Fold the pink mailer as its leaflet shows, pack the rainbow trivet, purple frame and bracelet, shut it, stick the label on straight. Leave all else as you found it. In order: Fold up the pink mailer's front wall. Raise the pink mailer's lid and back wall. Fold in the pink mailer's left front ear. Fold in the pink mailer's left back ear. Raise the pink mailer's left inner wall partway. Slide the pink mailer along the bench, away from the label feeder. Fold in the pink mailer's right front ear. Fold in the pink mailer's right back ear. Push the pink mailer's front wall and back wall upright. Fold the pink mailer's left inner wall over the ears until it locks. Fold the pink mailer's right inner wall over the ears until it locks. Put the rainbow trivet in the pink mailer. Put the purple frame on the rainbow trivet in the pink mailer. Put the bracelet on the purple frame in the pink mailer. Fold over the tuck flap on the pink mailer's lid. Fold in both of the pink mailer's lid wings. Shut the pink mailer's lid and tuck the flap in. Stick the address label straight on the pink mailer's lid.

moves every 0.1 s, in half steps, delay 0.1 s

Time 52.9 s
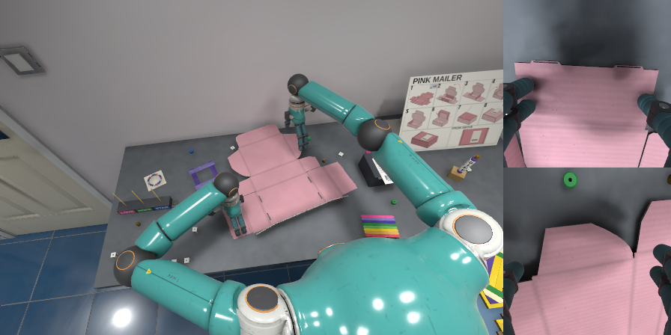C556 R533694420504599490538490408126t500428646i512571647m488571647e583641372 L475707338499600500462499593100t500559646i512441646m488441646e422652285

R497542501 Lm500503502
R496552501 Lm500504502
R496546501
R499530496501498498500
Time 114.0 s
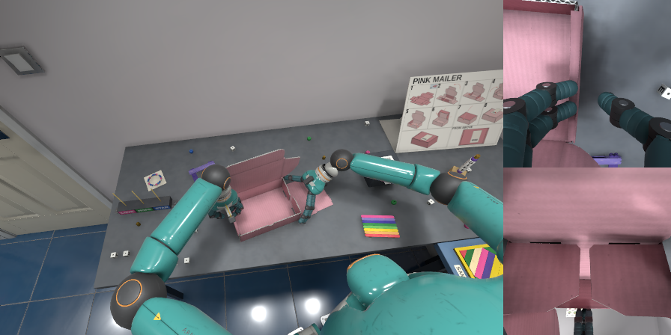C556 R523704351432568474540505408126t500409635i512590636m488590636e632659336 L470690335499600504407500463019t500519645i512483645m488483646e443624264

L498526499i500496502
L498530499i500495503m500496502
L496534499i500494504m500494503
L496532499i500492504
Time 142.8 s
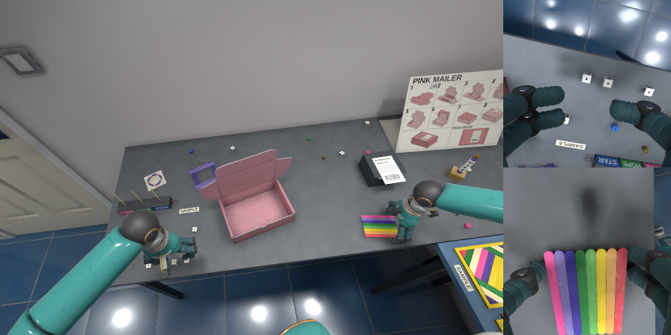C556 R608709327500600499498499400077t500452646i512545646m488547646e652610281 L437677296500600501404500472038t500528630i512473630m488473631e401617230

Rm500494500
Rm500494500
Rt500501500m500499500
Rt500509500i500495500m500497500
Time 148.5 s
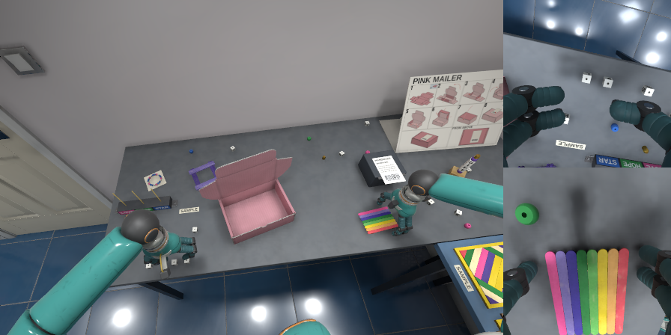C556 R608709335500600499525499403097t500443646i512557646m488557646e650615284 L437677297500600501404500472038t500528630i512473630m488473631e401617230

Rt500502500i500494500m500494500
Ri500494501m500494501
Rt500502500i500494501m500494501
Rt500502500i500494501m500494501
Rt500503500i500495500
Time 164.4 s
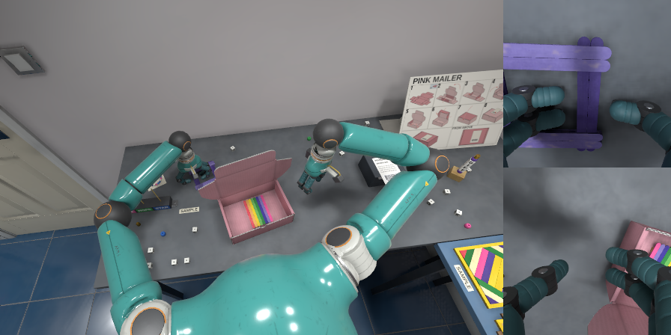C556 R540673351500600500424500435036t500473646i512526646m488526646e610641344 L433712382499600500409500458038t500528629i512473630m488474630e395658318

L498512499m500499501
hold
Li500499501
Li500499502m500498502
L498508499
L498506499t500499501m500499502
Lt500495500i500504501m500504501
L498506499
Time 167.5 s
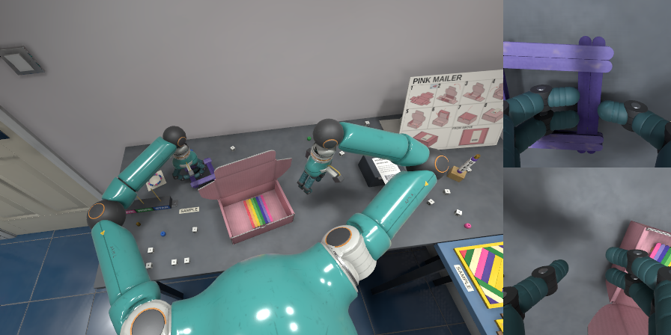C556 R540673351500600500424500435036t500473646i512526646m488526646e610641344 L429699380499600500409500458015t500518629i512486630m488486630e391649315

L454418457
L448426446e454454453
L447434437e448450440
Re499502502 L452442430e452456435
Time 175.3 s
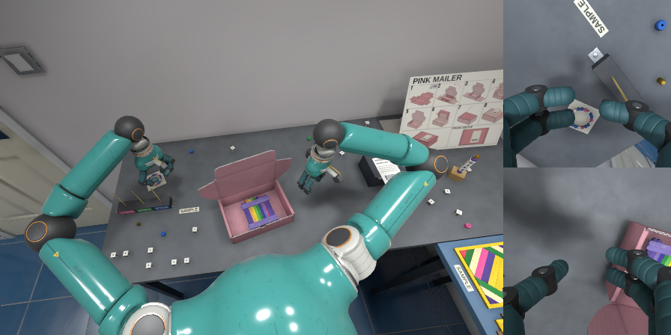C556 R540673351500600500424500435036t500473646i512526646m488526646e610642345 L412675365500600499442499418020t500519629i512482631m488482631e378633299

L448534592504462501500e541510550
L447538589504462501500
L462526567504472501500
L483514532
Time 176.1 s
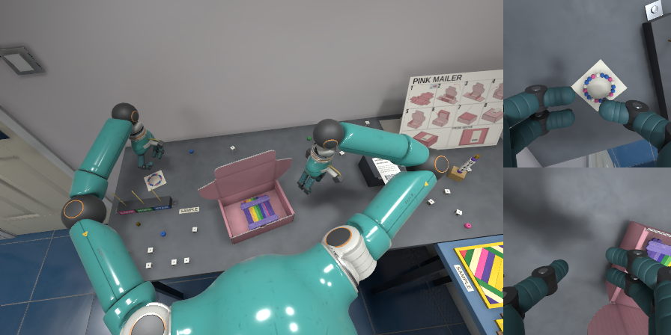C556 R540673351500600500424500435036t500473646i512526646m488526646e610642345 L400683386500600500469500405020t500519629i512482631m488482631e389637312

L497508501
L481542506
L465576508500498500500
L462592509
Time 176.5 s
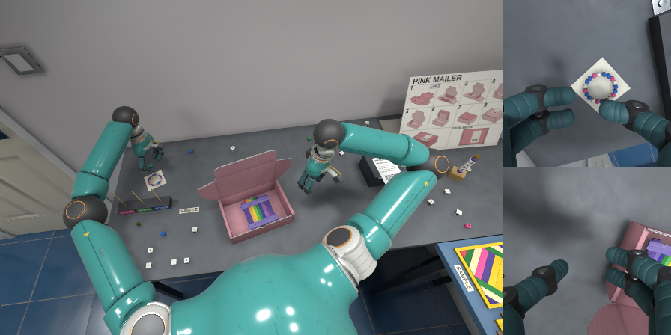C556 R540673351500600500424500435036t500473646i512526646m488526646e610642345 L396691387500600500471500404020t500519629i512482631m488482631e388642313

L469590509500498500500
L481582506
L493568502e497530501
L498546499e497516501
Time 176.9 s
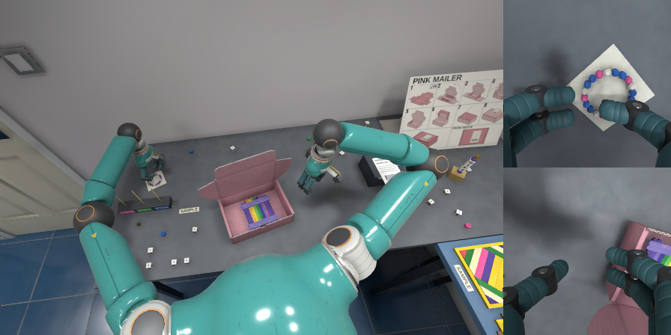C556 R540673351500600500424500435036t500473646i512526646m488526646e610642345 L391709388500600500472500404020t500519629i512482631m488482631e388650313

L500526500
L500510500
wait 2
Lt500495500i500505500m500505500
hold
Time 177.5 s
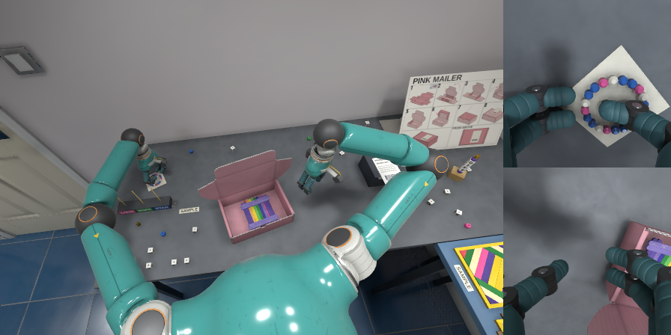C556 R540673351500600500424500435036t500473646i512526646m488526646e610642345 L391712388500600500471500404019t500519629i512482630m488482630e388651313

hold
Lt500497500i500504500m500504500
Lt500497501i500504501m500504501
Li500504501m500504501
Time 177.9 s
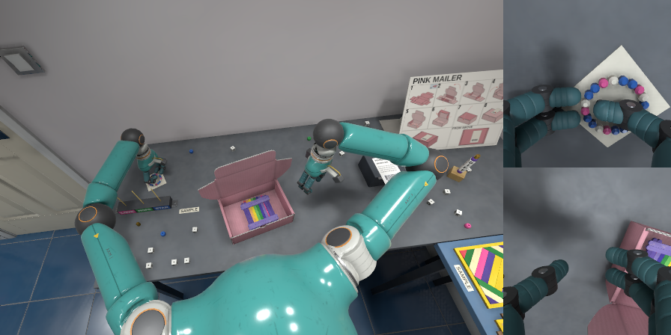C556 R540673351500600500424500435036t500473646i512526646m488526646e610642345 L391712388500600500471500404008t500513629i512488630m488488630e388651313

Lt500497501i500504501m500504501
Lt500497500i500505500m500499500
Lt500501500i500500501m500500501
Lt500499499i500501499m500501499
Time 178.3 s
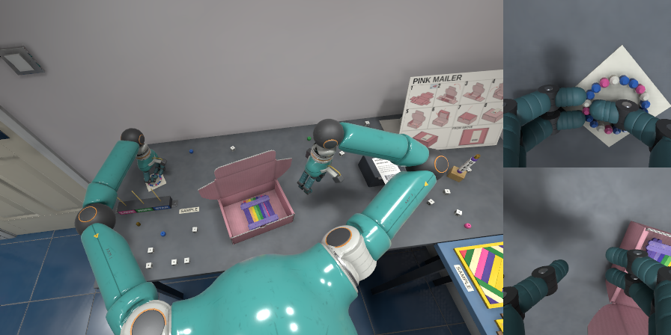C556 R540673351500600500424500435036t500473646i512526646m488526646e610642345 L391711388500600501471500404003t500511629i512491631m488491631e388651313

Lt500498497i500502498m500504498
Lt500496497i500503498
hold
Li500503499
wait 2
L499492497
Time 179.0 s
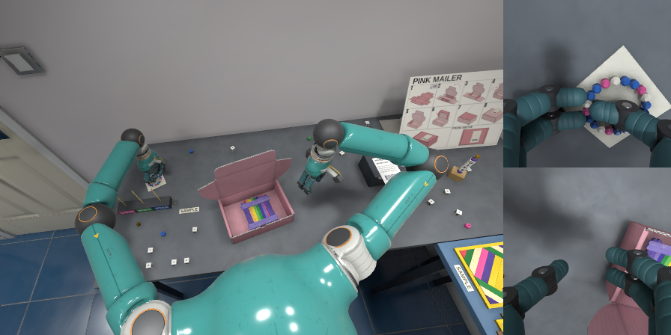C556 R540673351500600500424500435036t500473646i512526646m488526646e610642345 L391712388500600501471500404002t500511628i512492630m488492629e388652313

L501476498
L508444497500506500500t500497499m500502500
L515418489500510500500t500498499i500502499
L520404482500514500500
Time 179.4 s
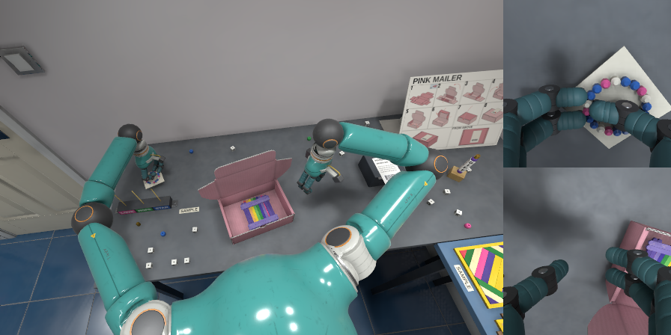C556 R540673351500600500424500435036t500473646i512526646m488526646e610642345 L393701387500600500468500405002t500511629i512492630m488492630e387647312

L520404476500516500500t500497499i500503499e489446483
L522412470500524500500
L524420464498532499500
L527430457498536499500
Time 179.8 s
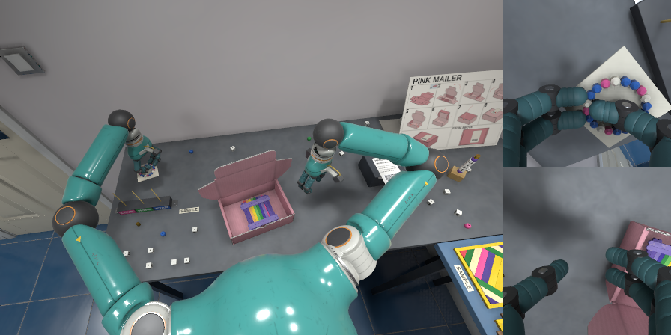C556 R540673351500600500424500435036t500473646i512526646m488526646e610642345 L398682380500600501451500413001t500510629i512492630m488492630e384637308

L529436451498536499500
L529452447500536500500
L530468443500536500500t500496498i500504498m500503498
L528482442498534499500m500504498
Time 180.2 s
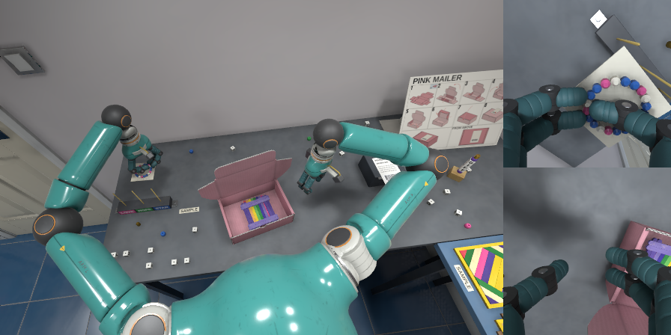C556 R540673351500600500424500435036t500473646i512526646m488526646e610642345 L404671369499600501430500429001t500510629i512492630m488492630e379632300

L529490440498534499500
L530498439498536499500m500503499e477496465
L530500437498536499500t500497499i500503498m500502499e479490464
L530502437498536499500m500503499
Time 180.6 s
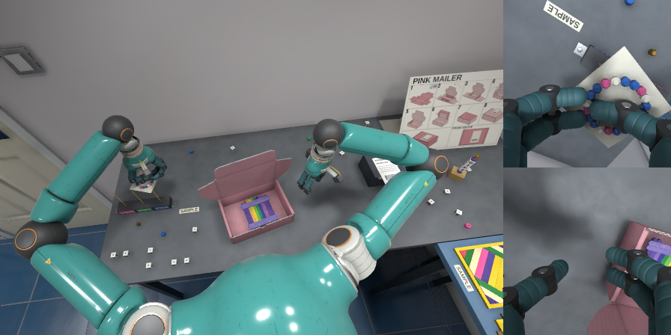C556 R540673351500600500424500435036t500473646i512526646m488526646e610642345 L410670357499600501415500447001t500510629i512492630m488492630e375632295

L528502442498532499500t500496498i500504498
L518502464498520499500m500504498
Lm500503498
L500500500t500497498i500503498
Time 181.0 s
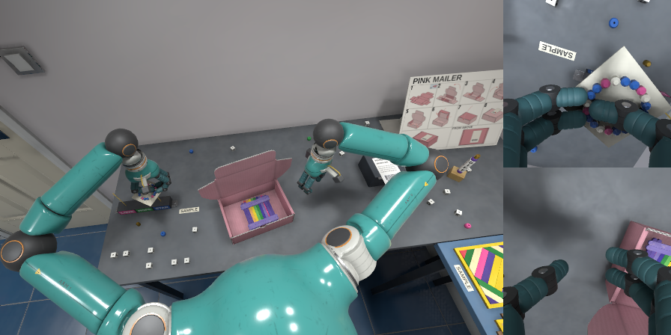C556 R540673351500600500424500435036t500473646i512526646m488526646e610642345 L415670347499600500406499465001t500510629i512492630m488492630e372631289

hold
L500498500m500502499
R500492500502500501500e500494500 L500490500e499504502
R500478500e499484502 L500478500e500504504
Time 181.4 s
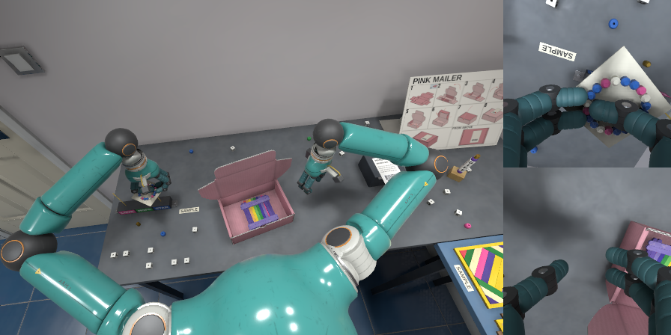C556 R540673351500600500424500435036t500473646i512526646m488526646e610641345 L415669347499600500406499465001t500510629i512492630m488492630e372631289

R501464498e497472501 L500464500502500501500e502492507
R501454498e497462501 L500452500e505480504
R500444500502500501500e496456500 L500440500502500501500e507470505
R500440500e496454500 L500438500e509466504
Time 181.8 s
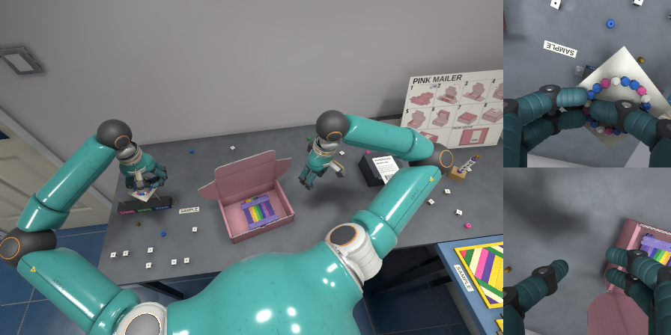C556 R540664351499600501424500435036t500473646i512526646m488526646e610636345 L415660347499600501406499465001t500510629i512492630m488492630e372629290

R501444498e496454499 L501444498e509462499
R501452498e500454494 L501452498502500501500e508458495
R500458500502500501500e500458494 L500456500e510460495
R500456500e498460493 L500456500e511462493
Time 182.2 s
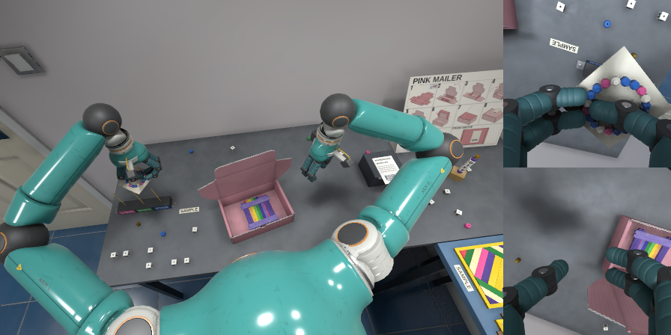C556 R540652350499600502424500435036t500473646i512526646m488526646e609626344 L415648347499600502406500465001t500510629i512492630m488492630e374620290

R501454498e499456491 L501454498e514458492
R501460498e500458489 L501458498e514460490
R500464500e500462489 L500464500e516464491
R501466503e498466489 L499468502e519468490
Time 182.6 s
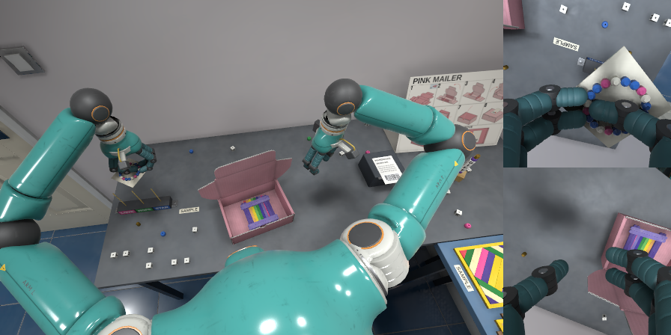C556 R540643350499600502424501435036t500473646i512526646m488526646e609617342 L415638347499600502407500464001t500510629i512492630m488492630e377612289

R501474503498500499500e497472486 L499478502498500499500e521474489
R499486502496500499500e497480486 L499492502e523484490
R499502504 L499508504496500499500e516502497
R499508504498500499500 L499512504e505512504
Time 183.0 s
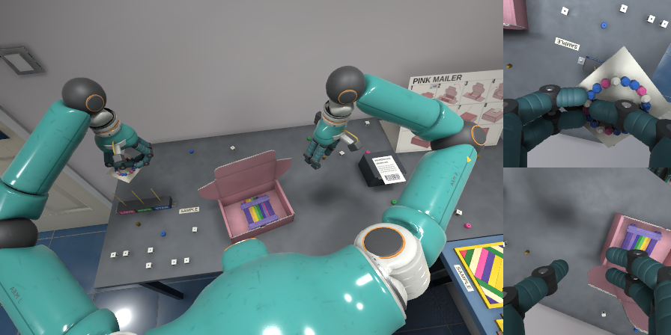C556 R540638350499600501424500435036t500473646i512526646m488526646e608611339 L415634347499600501406500465001t500510629i512492630m488492630e382606286

hold
R500492500
hold
B499499500
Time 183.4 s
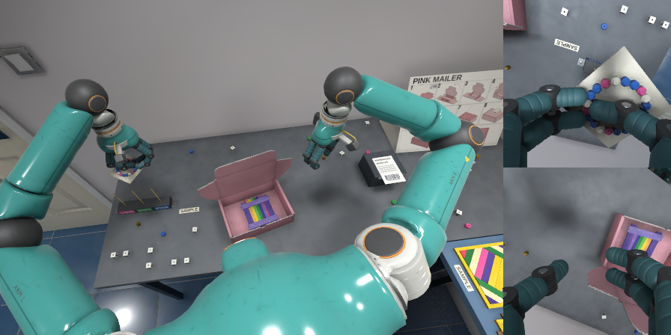C556 R540639351500600500424500435036t500473646i512526646m488526646e608611340 L414636347500600500407500465001t500510629i512492630m488492630e382608287

B493496500
B482489500
B469482500
B458475500
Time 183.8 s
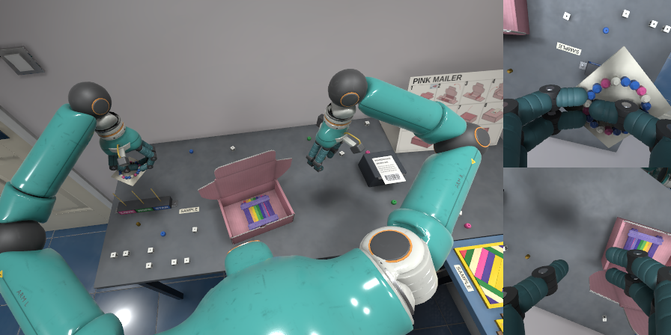C556 R544639348500600500424500435036t500473646i512526646m488526646e611611337 L418636345500600499407500464001t500510629i512492630m488492630e385607284

L509492493 B451472500
B449470500
R500500500 B452471500
B457475500
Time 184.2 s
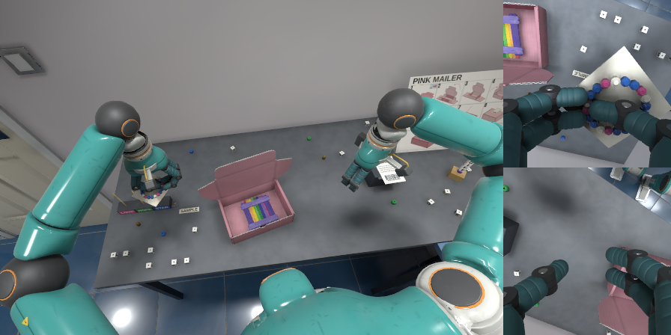C556 R564639332500600500424500435036t500473646i512526646m488526646e629611322 L438635328500600500407500465001t500510629i512492630m488492630e403607270

B466480500
B477487500
B490494500
hold
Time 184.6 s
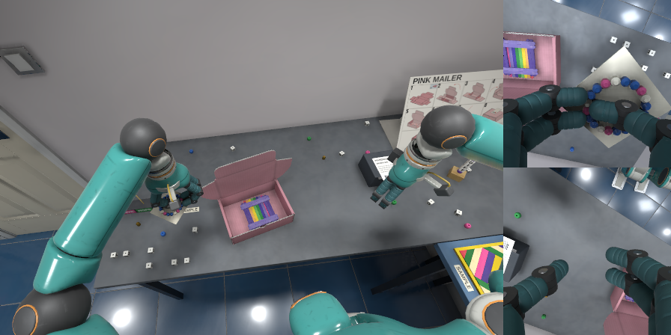C556 R577639321499600500424500435036t500473646i512526646m488526646e644611310 L451635318499600500407499465001t500510629i512492630m488492630e418607258

hold
hold
hold
hold
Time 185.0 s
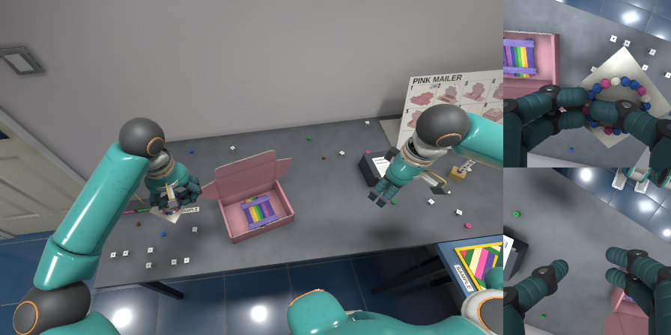C556 R576639323500600500424500435036t500473646i512526646m488526646e644611311 L450635319500600500407500464001t500510629i512492630m488492630e418607258

hold
hold
hold
hold
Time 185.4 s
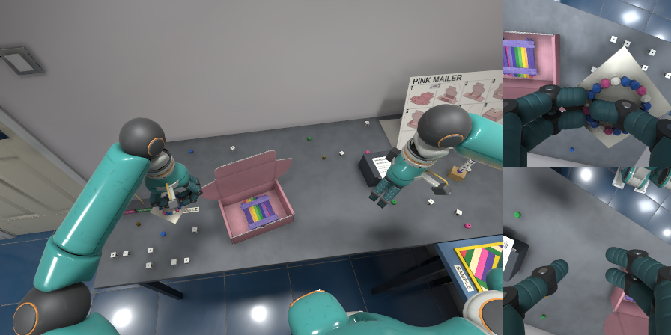C556 R576639323500600500424500435036t500473646i512526646m488526646e644611311 L450635319500600500407500464001t500510629i512492630m488492630e418607258

L529528513e507492509
R500500500 L558558526e518486520
L569570533e526486527
L569564533e532500534
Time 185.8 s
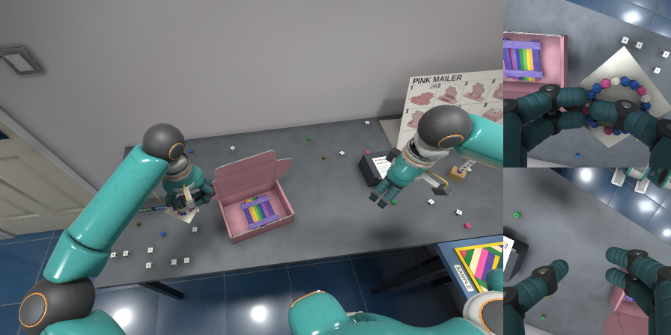C556 R576639322500600500424500435036t500473646i512526646m488526646e644611311 L458644323499600500406499465001t500510629i512492630m488492630e420606261

L570568531i500504497m500503498e536522539
L568568530i500504498
L567566532t500497499i500503498m500502499
L569568533
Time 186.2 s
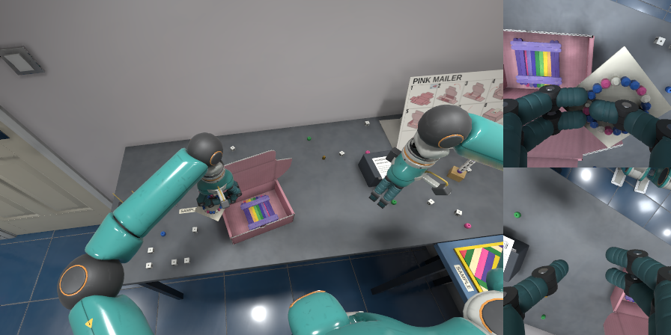C556 R576639322500600500424500435036t500473646i512526646m488526646e644611311 L473658330499600500407499464001t500511629i512492630m488492630e428609269

L569568533501502498500
L567568532
L567568532
L564568533
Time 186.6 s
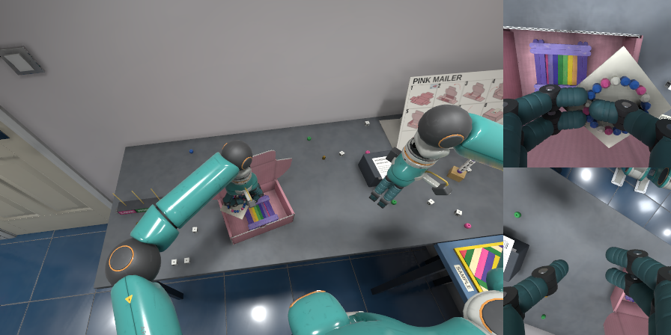C556 R576639322500600500424500435036t500473646i512526646m488526646e644611311 L490675338500600499406500465001t500510629i512492630m488492630e443619279

L559570537m500503498
L552568539t500496497i500504497
L531542525
Li500505497m500504498
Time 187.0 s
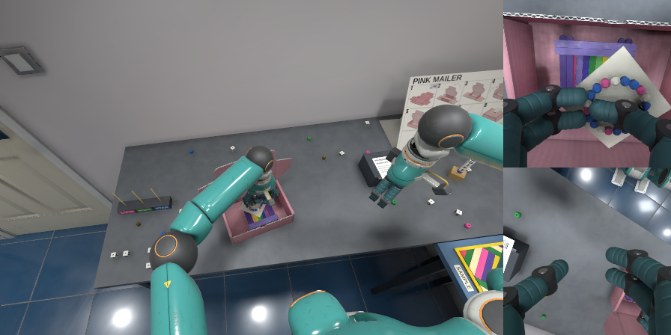C556 R576639322500600500424500435036t500473646i512526646m488526646e644611311 L500688344500600499406500465001t500510629i512492630m488492630e455625284

L499498502t500496499i500504498m500503499
Lt500497499
L500506500
L500534500
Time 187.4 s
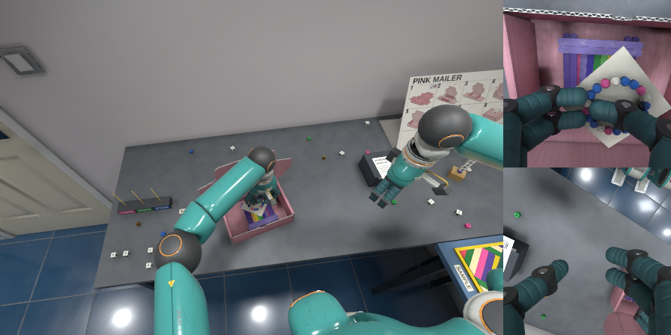C556 R576639322500600500424500435036t500473646i512526646m488526646e644611311 L500689345500600500406500465001t500510629i512492630m488492631e456626284

L500566500
L500574500
L500564500
L500542500
